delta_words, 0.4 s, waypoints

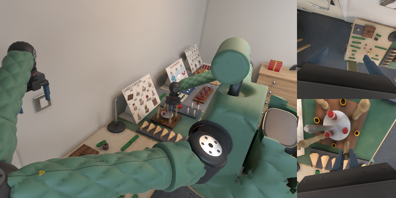R 236 912 1395, -1 100 1, 100 1 -2, 18. L -434 476 730, 0 100 0, 52 0 86, 110. Base. Camera 1051, 3 50 86, 100 -6 0

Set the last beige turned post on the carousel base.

R left 1 down 2 away 1 tipaway 0 open 14 L away 1
